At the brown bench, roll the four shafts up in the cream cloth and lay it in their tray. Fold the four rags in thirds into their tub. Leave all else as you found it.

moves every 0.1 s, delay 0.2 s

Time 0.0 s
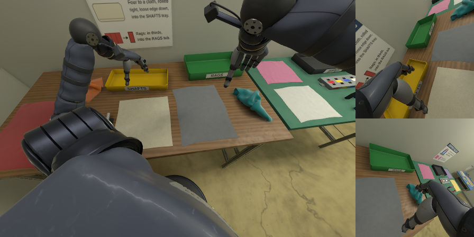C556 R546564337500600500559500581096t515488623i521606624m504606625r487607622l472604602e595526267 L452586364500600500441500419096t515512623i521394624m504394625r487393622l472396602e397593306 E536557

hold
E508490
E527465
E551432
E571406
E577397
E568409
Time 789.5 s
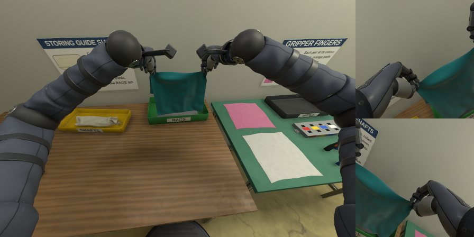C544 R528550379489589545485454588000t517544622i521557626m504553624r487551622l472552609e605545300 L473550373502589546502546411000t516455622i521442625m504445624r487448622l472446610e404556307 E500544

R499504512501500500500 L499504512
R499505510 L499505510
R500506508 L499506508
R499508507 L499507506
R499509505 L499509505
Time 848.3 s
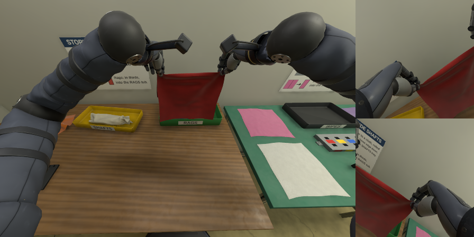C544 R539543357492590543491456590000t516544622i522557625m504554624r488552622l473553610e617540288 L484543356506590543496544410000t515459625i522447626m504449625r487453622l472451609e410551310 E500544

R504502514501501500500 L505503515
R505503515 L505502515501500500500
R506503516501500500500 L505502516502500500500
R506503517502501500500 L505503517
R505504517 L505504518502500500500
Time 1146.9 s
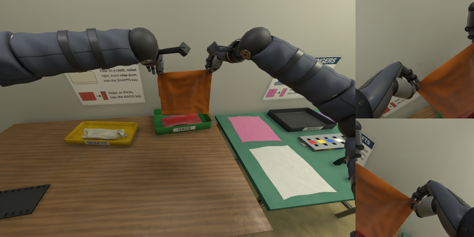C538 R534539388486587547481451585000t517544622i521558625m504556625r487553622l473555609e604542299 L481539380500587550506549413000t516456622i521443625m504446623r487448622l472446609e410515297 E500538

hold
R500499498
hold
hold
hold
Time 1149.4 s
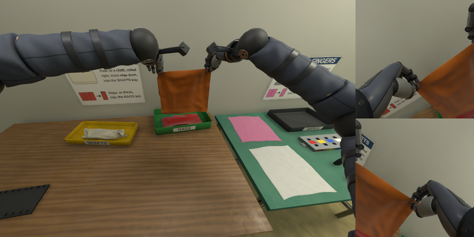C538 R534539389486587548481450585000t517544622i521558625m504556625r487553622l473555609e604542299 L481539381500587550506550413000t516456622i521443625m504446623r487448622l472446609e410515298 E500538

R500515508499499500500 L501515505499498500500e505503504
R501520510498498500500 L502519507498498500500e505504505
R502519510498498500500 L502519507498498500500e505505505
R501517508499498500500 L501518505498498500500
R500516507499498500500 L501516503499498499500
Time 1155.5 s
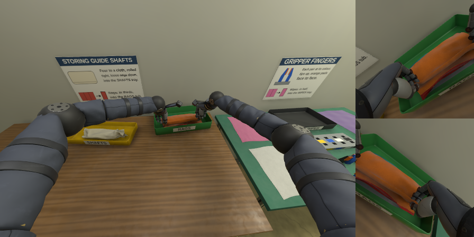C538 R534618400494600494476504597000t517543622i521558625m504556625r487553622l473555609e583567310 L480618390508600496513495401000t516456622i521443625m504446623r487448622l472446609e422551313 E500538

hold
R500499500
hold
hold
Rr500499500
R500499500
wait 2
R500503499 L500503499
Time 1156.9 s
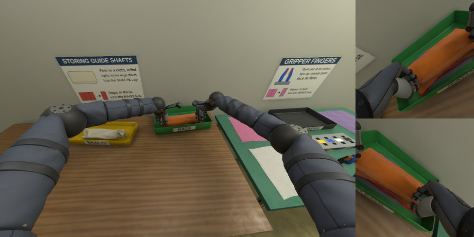C538 R533620400494600493476505597000t517542622i521558625m504557625r487555622l472556609e583568310 L480620390508600495513494401000t515457622i521443625m504445624r487447622l472445609e422552313 E500538

R499498502t499489502i500506501m500506501r500506500l500507500 L500499502t500511502i500493501m500494501r500492500l500493500
R500498502499500499500t500494501r500504500l500506500 L500498502499500500500t500506501l500494500
R500494501t500497500i500503500m500503500r500503500 L500494501t500503500i500497500m500497500r500496500l500495500
R499491500t500498500i500502500m500502500r500503500l500503500 L499490500t500502500i500498500m500497500r500497500l500496500
R500489499 L499488500m500498500
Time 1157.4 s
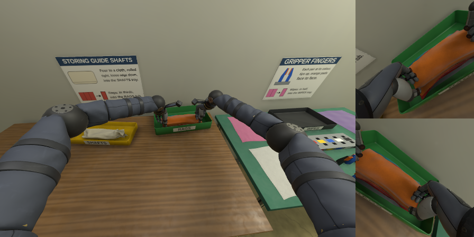C538 R533618401495599491476507597019t515530625i521564625m504564626r487564622l473566609e580567311 L480619391508600494513493401019t515470625i521436626m504437625r487436622l473435609e423552314 E500538

R500487499t500498500i500502500m500502500r500502500l500502500 L500487500t500502500i500498500m500498500r500498500l500498500
R500482500501500501500t500498500 L501483499501500500500t500502500
R500480499502500501500 L500480499502500500500l500499500
R500486498 L500486499
R500494499 L500494499
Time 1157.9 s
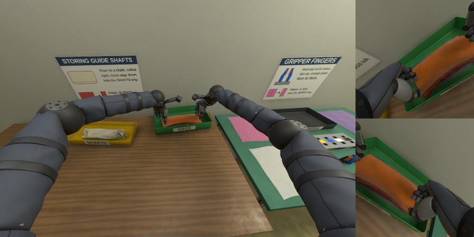C538 R533611401494600493476506597024t515528624i521566625m504566625r487567622l473568609e582564311 L480611391508600495513494401024t515472624i521434626m504434625r487433622l473432609e421548313 E500538

hold
hold
hold
hold
hold
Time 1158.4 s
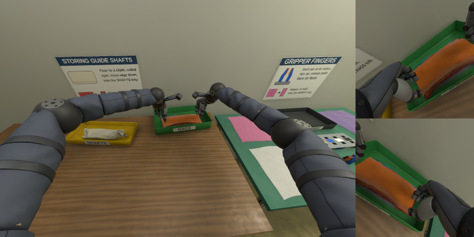C538 R533609401494600493476505597024t515527624i521566625m504566625r487567622l473568609e582563311 L480609390508600496513495401024t515473624i521434626m504434625r487433622l473431609e421547313 E500538

R500500499
hold
hold
hold
R503485497503500500500t500496500i500504500m500504500r500504500l500504500 L499485497503501501500t500504500i500496500m500496500r500496500l500496500e495488497
R505471493505500501500 L498471493505501501500e489481494
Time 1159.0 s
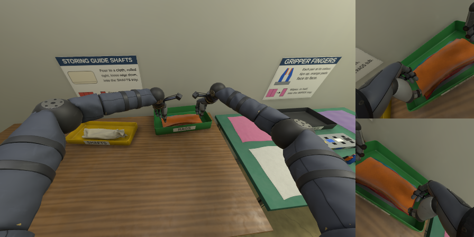C538 R533609401494600493476505597024t515527624i521566625m504566625r487567622l473568609e583563311 L480609391508600496513495401024t515473624i521434626m504434625r487433622l473431609e421547313 E500538

R507465489506500501500t500491500i500509500m500509500r500509500l500510500 L496464489506500501500t500509500i500491500m500491500r500491500l500491500e486478492
R507468485506501501500t500497500i500503500m500503500r500503500l500503500 L494468485505501501500t500503500i500497500m500497500r500497500l500497500
R508472482505502501500t500490500i500509500m500509500r500509500l500509500 L490472483505501501500t500509500i500491500m500491500r500491500l500491500
R509476478505502501500t500497500i500502500m500502500r500502500l500502500 L487477479505502501500t500503500i500498500m500498500r500498500l500498500
R510478474506502501500t500490500i500510500m500510500r500510500l500510500e530491482 L484479475506503501500t500510500i500490500m500490500r500490500l500490500
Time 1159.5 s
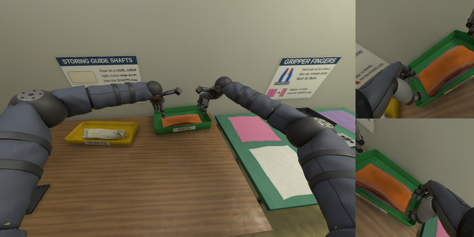C538 R536596397493600502476497597038t515520624i521574625m504574625r487574622l473577610e592559308 L478596387506600504512503401038t515480625i521427626m504426625r487426622l472424610e415539310 E500538

R511480471506502501500t500498500i500502500m500502500r500502500l500502500e530490480 L483480472506503501500t500502500i500498500m500498500r500498500l500498500
R512481469505502501500t501490500i500510500m500510500r500510500l500509499e528494479 L482480471505502500500t500510500i500491500m500491500r500491500l500491499e484495489
R512481469505502501500t501497500i500502500m500502500r500502500l500501499 L482481471505502500500t500503500i500498500m500498500r500498500l500499499e472490478
R512484469505502501500t500490500i500510500m500510500r500510500l500509498 L480483471506503501500t500510500i500490500m500490500r500490500l500491498e472490476
R512486467505502501500t500497500i500503500m500503500r500503500l500503499 L479486469505503501500t500503500i500496500m500497500r500497500l500497500e471494474
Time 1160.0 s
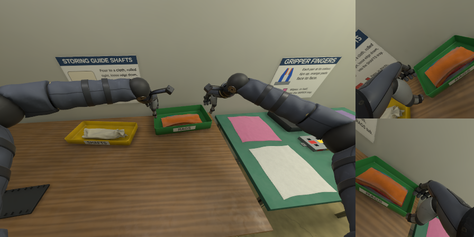C538 R542584382491599514481485597060t515510625i521584626m504584626r487585622l473588609e610554295 L469584373505599515508515401058t515490625i521417626m504416626r487416622l472413609e397532298 E500538

R513488463504502500500t500489500i500511500m500511500r500511500l500509497 L478489467504503501500t500511500i500489500m500489500r500489500l500493498
R514491460503503500500t500495500i500504500m500504500r500504500l500503499 L477492465503503500500t500505500i500496500m500495500r500495500
R515494457503503500500t500490500i500510500m500510500r500510500l500507497 L476494463503503500500t500511499i500490499m500490499r500490500l500492496
R515497455503503500500t500495500i500505500m500505500r500505500l499505498 L475496462503503500500t500506499i500495499r500495500l500494497
R515497454503503500500t500493499i500507500m500508500r500508499l499507497 L474497462503503501500t500508499i500493499m500492500r500492500l500493497e471510461
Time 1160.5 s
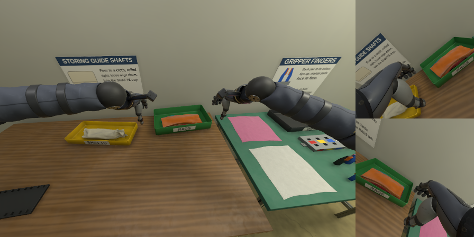C538 R548577365491597522485476596080t515499625i521594626m504594626r487595622l473594607e621554284 L459578357505597523503523403079t515500625i521406626m504406626r487405622l472406607e384532286 E500538

R515498454502502500500t500495499i500505499m500506500r500506499l499506497 L474498462503503501500t500503500i500497500m500497500r500497499l500498499
R516498454502502500500t500494498i500506498m500507499r500507500l500506497 L474498462503503500500t500506499i500496500m500494500r500494499l500496498
R515498457502503500500l500504498 L476497464502502500500i500496499
R509499473 L485498477501501500500
hold
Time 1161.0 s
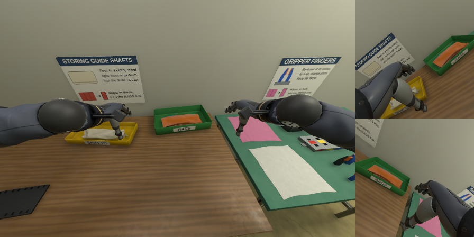C538 R557576339492595530491470595096t515489623i521604625m504605625r487606622l472603603e634554260 L444576335506595530497530405096t515511623i521397625m504396625r487396621l472399604e366542259 E500538

R501502502
hold
hold
hold
R499499498 L499499498
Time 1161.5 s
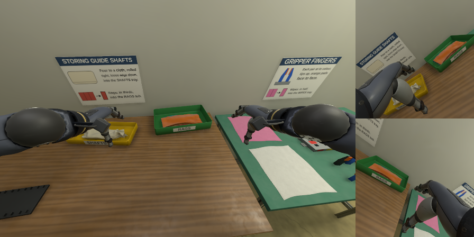C538 R559576334493595530492470595096t515488623i521602625m504607625r487607622l472604602e634554257 L441576331506595530496531405096t515512623i521398626m504394625r487394621l472396602e365543256 E500538

R500499499 L499499499
hold
hold
hold
hold
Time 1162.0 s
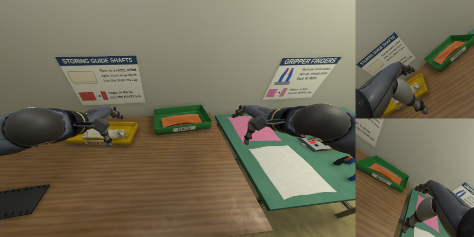C538 R559575334493595530492470595096t515488623i521602625m504607625r487607622l472604602e634554258 L441575331506595530496531405096t515512623i521398626m504394625r487394621l472396602e364543256 E500538

hold
hold
hold
hold
hold
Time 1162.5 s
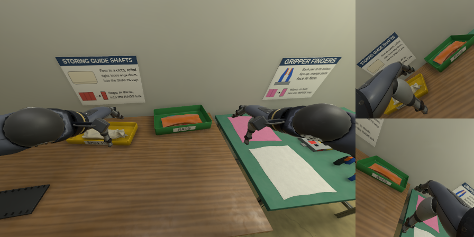C538 R559575334493595530492470595096t515488623i521602625m504607625r487607622l472604602e634554258 L441575331506595530496531405096t515512623i521398626m504394625r487394621l472396602e364543256 E500538

hold
hold
hold
hold
hold
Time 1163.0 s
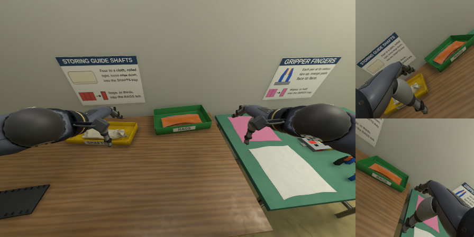C538 R559575334493595530492470595096t515488623i521602625m504607625r487607622l472604602e634554258 L441575331506595530496531405096t515512623i521398626m504394625r487394621l472396602e365543256 E500538

done
